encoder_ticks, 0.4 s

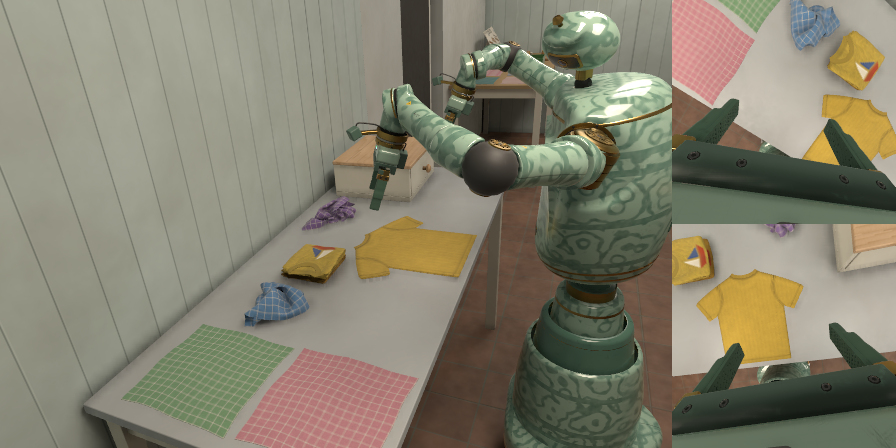R joints 125 47 -94 128 126 -106 114, 435 -167 1113, 38 1 -93, 1 -100 0, 110. L joints 122 61 -95 109 127 -115 103, 503 330 1114, 29 11 -95, 31 -95 -1, 110. Torso joints 303. Base. Camera 156 1338 1558, 37 -82 -43, -93 -37 -9
3475,2581,982,3501,3482,844,3345,110,3441,2742,962,3290,3495,740,3223,110,303,0,0,2048

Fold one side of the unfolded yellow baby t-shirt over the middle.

3475,2580,982,3500,3483,844,3345,110,3440,2743,962,3290,3494,740,3222,110,303,39,-88,2180
